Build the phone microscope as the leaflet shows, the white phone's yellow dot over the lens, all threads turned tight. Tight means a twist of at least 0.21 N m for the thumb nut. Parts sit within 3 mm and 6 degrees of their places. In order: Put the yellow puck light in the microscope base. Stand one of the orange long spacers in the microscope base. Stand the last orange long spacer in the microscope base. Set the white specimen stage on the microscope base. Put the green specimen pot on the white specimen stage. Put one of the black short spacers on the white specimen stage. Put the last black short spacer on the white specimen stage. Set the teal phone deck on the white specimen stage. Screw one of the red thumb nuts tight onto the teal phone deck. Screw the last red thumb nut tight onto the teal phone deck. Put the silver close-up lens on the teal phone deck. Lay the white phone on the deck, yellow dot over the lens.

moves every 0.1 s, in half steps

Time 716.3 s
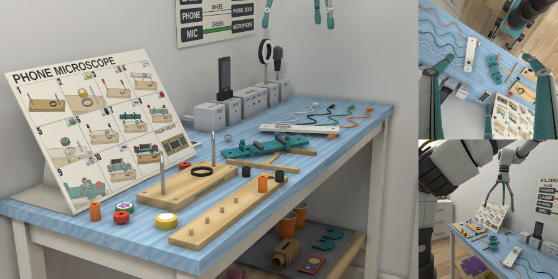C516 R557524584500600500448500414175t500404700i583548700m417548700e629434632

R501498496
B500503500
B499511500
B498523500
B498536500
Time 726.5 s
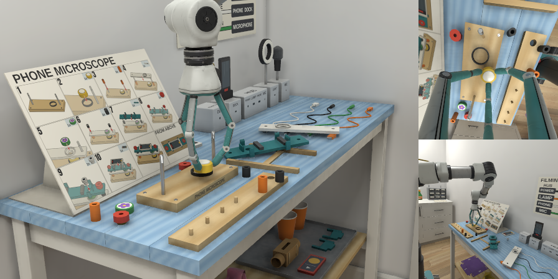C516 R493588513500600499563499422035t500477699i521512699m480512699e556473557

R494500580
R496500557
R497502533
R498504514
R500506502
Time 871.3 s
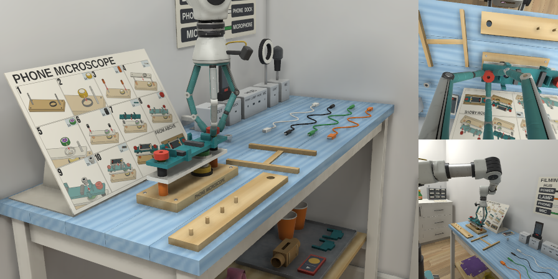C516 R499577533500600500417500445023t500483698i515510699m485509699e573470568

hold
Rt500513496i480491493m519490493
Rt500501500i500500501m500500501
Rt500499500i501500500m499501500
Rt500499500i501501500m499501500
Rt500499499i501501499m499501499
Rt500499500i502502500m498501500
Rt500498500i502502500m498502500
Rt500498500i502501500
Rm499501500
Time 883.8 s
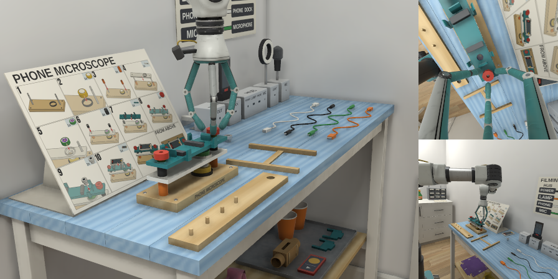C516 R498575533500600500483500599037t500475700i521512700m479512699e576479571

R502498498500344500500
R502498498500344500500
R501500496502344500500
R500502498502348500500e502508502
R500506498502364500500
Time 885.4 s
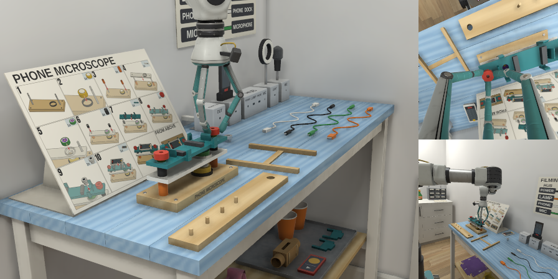C516 R498577533499600500401499485022t500481698i513511698m486508699e576482571

hold
Rt500525491m534481483
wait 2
R501500496500526500500
R501500496500556500500
R501500496500596500500e500496500
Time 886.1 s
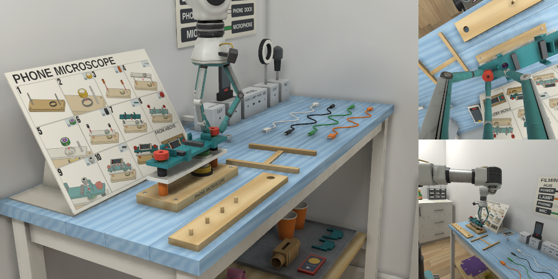C516 R498577533499600500400499500022t500481698i513511698m486508699e576482571

R501500496500624500500
R501500496500644500500
R501500496500652500500
R501500496498656500500e498496498
R499500496498658500500
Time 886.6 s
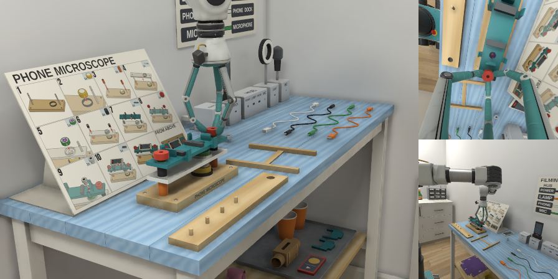C516 R499577534500600501433499574022t500481698i513511698m486508699e576481571

R499500496498658500500i468477483m535482483
R499500494500658500500
R499500494500658500500e500498500
R497500494500658500500
R497500496500658502500
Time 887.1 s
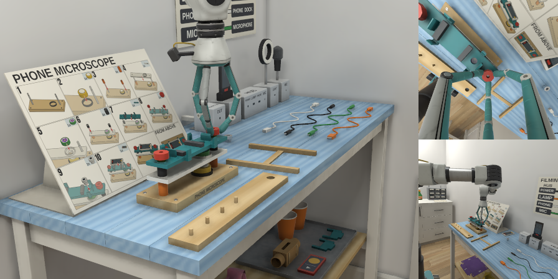C516 R499577533500600500539500592022t500481698i513511698m486508699e575479571

R497500496500658502500e498492498
R497500496500658502500
R497500496500658502500
R498500498500658500500
R498500498500658500500e502492500
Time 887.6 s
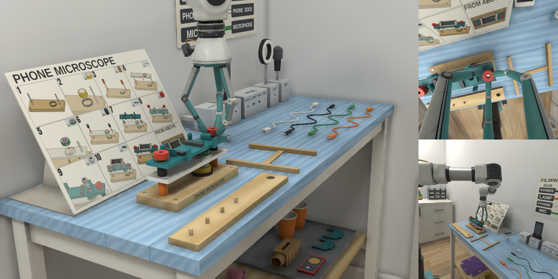C516 R499577533500600500599500514022t500481698i513511698m486508699e575478570

R496500499500658500500
R498500498500656502500
R498500500500658502500
R498500500500658502500e504492501
R498500500500658500500
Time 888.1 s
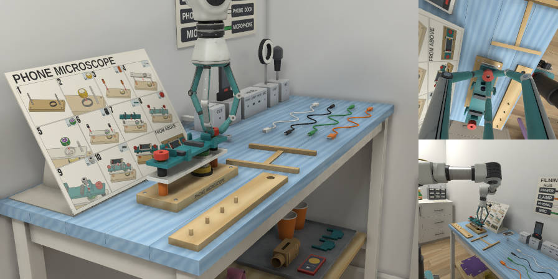C516 R499577533500600500563500422022t500481698i513511698m487509699e575476570

R500500500500658500500
R500500500500658500500
R500500500500658500500e500486498
R502500500500658500500
R502500500500652500500
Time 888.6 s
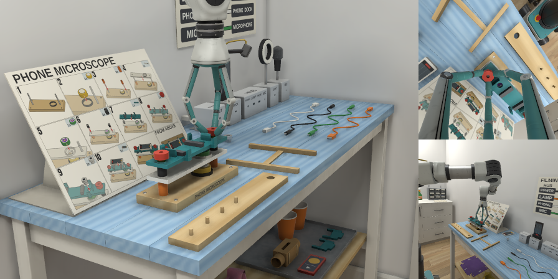C516 R498577533500600500465500406022t500481698i513511698m487508699e574474569

R502500500502636500500
R502500498502614500500
R502500498500576500500
R502500498500542500500
R504500497500518500500t500524491i467477482m534483483
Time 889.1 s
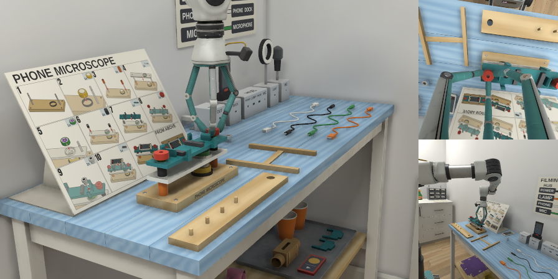C516 R498577533499600500418500443022t500481698i513511698m487508699e574472569

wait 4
Rt500512496i483488493m518491493
Rt500499500i500500501m500500501
Ri501500500m499500500
R502500498t500499500i501501500m499501500
Rt500498500i501500499m499501499
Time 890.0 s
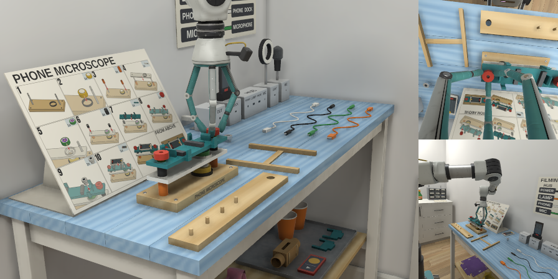C516 R499577533500600500417500445027t500479698i515513698m484510699e574472569

Ri502501500
Rt500498500
Rt500501500
R499494496500486500500i502501500
R499490496500462500500i503501500
R501488496500428500500
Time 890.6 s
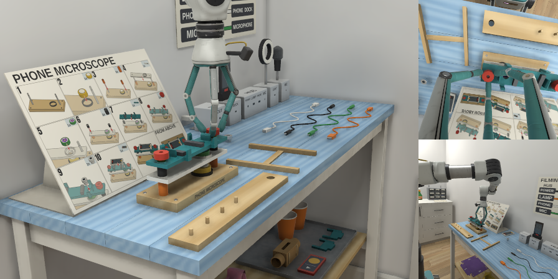C516 R498577533500600500423500436029t500478698i517513698m483510699e574472569

R502488498500394500500
R502490498500370500500i499500500e505506503
R500492498502356500500i499499500
R500494498502350500500
R502498498502348500500t500499500i501500500m497502500
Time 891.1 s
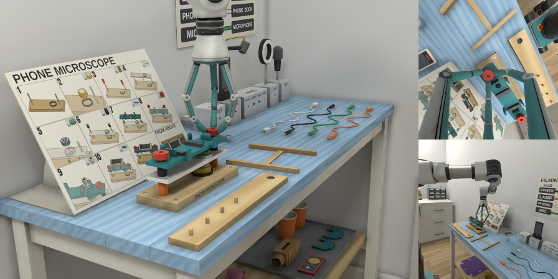C516 R499575533500600500499500400029t500479698i517513698m483511699e574473569

R502498498500348500500t500498501i503500501m496502501
R502498498500348500500
R499498496500348500500t500498501e505508503
R499498496502348500500
R499498496502348500500m498501500
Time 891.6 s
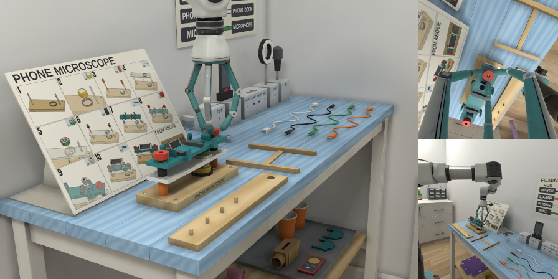C516 R498575533500600500584500446035t500476699i520513699m479512700e575476570

R502498498502348500500
R502498498500348500500i501500501m499500500
R502496498500348500500
R500498498500348500500e505510503
R502502498500348500500t500499500
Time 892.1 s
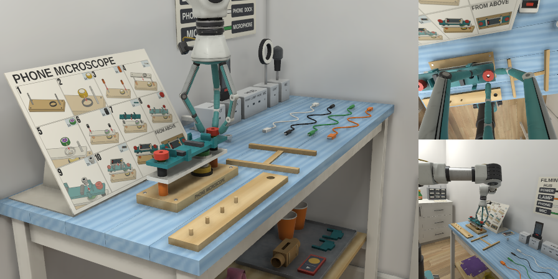C516 R499575533500600500591500542037t500476699i521513700m478512700e575478571

R500504498500358500500
R502508498500376500500
R501508496500408500500t500504501i495496500m504498500
R501506496500444500500t500503501
Rt500503501i495497500m505498500
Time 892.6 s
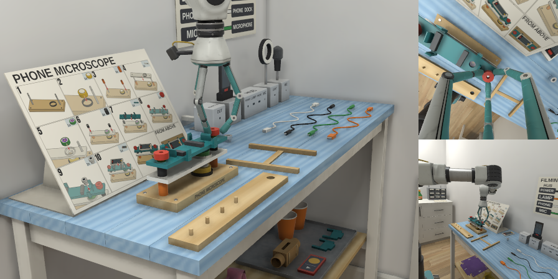C516 R498577533500600500544500590027t500481699i517510700m481511700e576480571

Rt500497500i495497500m504498500
R502502498i495497500m501500500
Rt500510497i487492495m513493496
Rt500522493i475486488m525486489
Rt500531488i465480481m535479482
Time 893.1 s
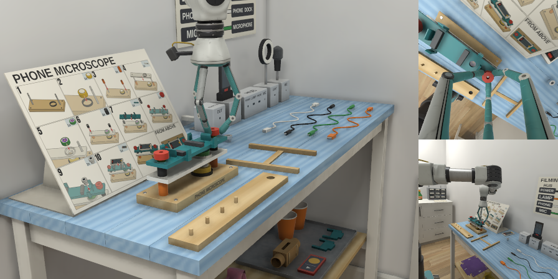C516 R498577533500600500542500591023t500482698i514509699m483510699e576480571

Rt500529489i466479482
Rt500528489m534478483
hold
hold
R504500497500526500500
R504500497500554500500e498494498
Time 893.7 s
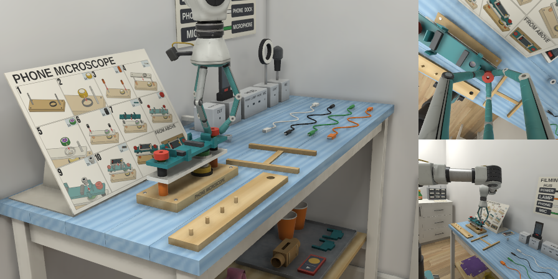C516 R498577533500600500546500589022t500483698i514508699m484511699e575480571

R504500497500590500500t500527490m533476483
R501500496500616500500
R501500496500634500500i465482482m530475483
R501500496500642500500
R501500496500646500500m530474483e498494498
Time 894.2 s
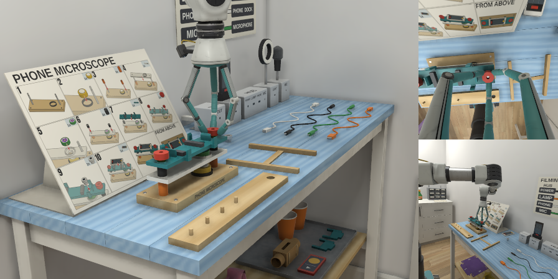C516 R499577534500600500595500530022t500483698i515507699m485511699e575479571

R501498496500648500500
R501498496500648500500
R499500494500646500500
R499500494500638500500i465483482m530473483e498494498
R499500494500624500500
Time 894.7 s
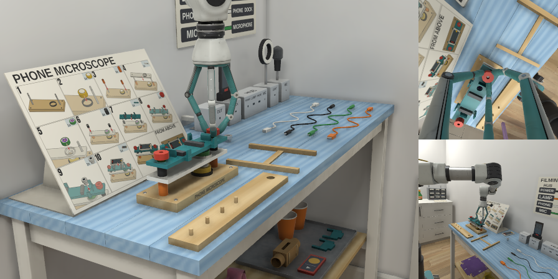C516 R499577534500600500580500440022t500483698i515507699m485511699e575477570

R497498496500604500500
R497498496500584500500
R497498496500570500500i464483482m529472483
R497498496500564502500
R497498496500562502500
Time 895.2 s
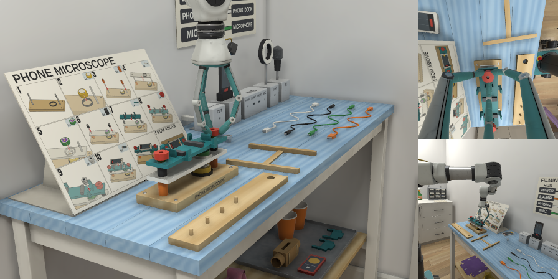C516 R499577533500600500538500407022t500483698i515507699m485511699e574476570

R497498496500560502500i463484482m528471483
R497498496500560500500e498496498
R497498496500560500500i463485482m527470483
R497498496500562500500
R498498498500562502500i462487482m526469483
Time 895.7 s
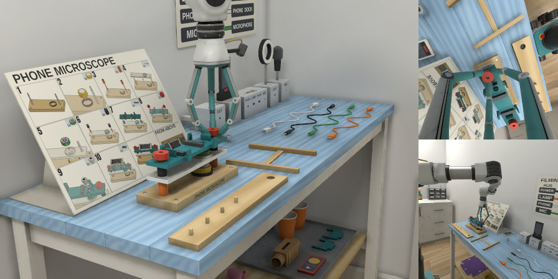C516 R499577533500600500500500400022t500482698i516505699m486512698e574475570

R498498498500562502500
R498498498500558502500i461490483m525466483
R498498498500544500500
Ri461492483m523464483
Ri461493484m523463483
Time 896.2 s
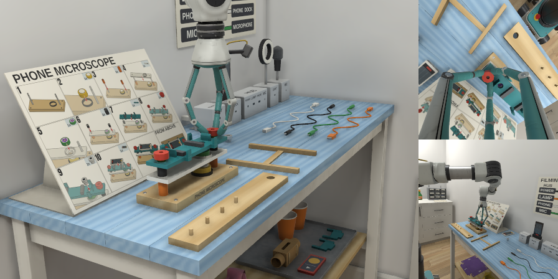C516 R499577533500600500471501404022t500482698i516504699m487513698e574475569

Ri461494483m522462482
hold
Rt501528489i460495483m522461482
R498498498500504502500t501528490i460496484m522460482
R498498498500516502500
